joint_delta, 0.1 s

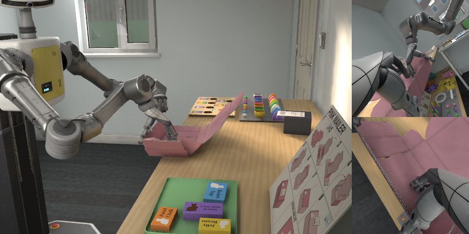R joints 48 35 -52 116 43 -91 49, 582 -68 871, -19 -10 -98, 89 41 -22, 104, tips 9 -10 133, 25 113 135, 6 109 135, -11 113 131. L joints 16 49 -21 121 99 -41 -42, 545 135 905, 22 -61 -77, -25 72 -64, 29, tips 14 -18 125, 17 -81 124, 7 -47 80, -11 -44 71. Torso joints 694. Base. Camera 925 -1341 1347, -19 94 -28, 98 19 -3

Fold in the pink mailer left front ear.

R502494496474525498489500t500500500i500501499m501525496r500500500 L540468468462474502512499t500499497i500499499m500500501r500500500 T499 B500500500
